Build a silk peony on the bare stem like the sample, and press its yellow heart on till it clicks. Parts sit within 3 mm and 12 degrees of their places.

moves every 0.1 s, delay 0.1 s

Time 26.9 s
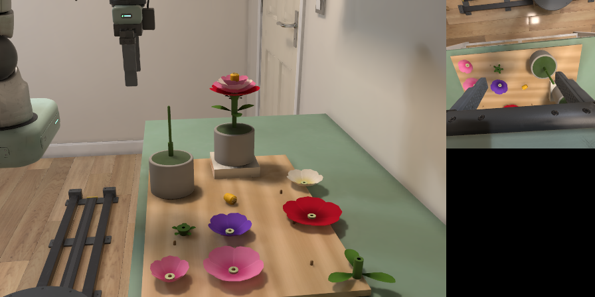C522 R457551465500600500488500599110e386462512

hold
B500497500
B500490500
B500481500
B500472500
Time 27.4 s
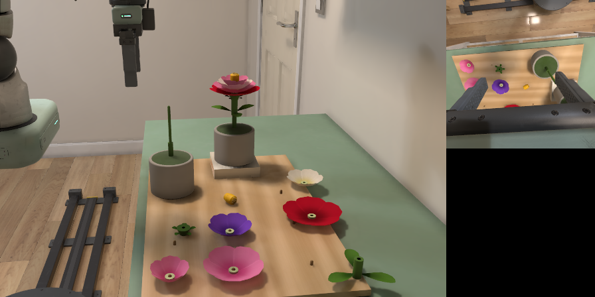C522 R457551461500600500488500599110e386462508

B500463500
B500454500
B500447500
B500442500
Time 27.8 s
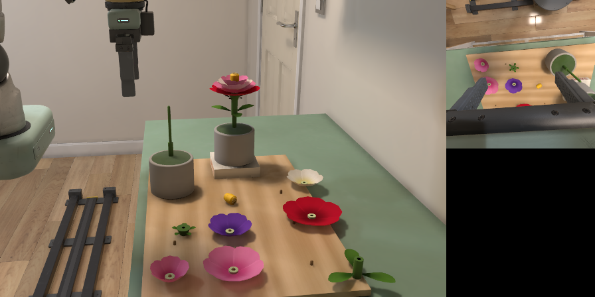C522 R459551444500600500488500599110e388462495

B500438500
B500435500
B501433500
B501433500
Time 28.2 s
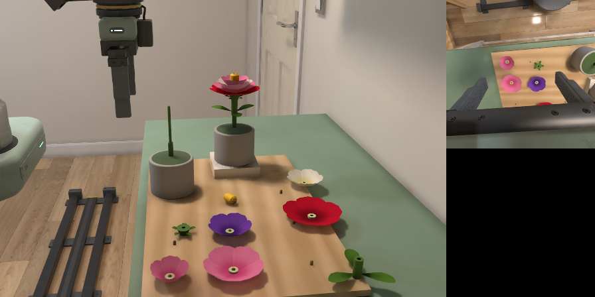C522 R462551417500600500488500599110e391462468

B500434500
B500436500
B500439500
B500444500
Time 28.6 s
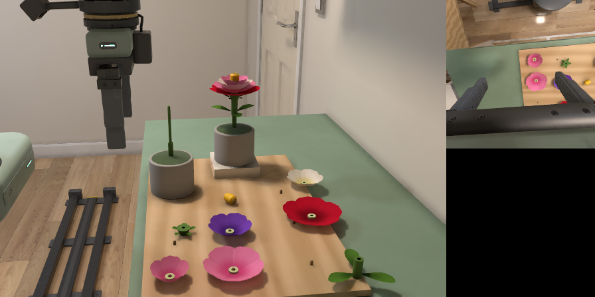C522 R466551388500600500488500599110e395462438

B500450500
B500457500
B500465500
B500474500
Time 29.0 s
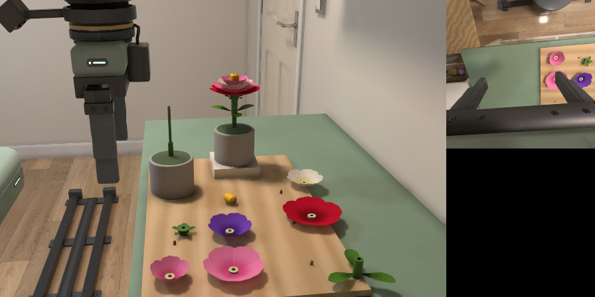C522 R469551365500600500488500599110e398462412

B500483500
hold
hold
hold
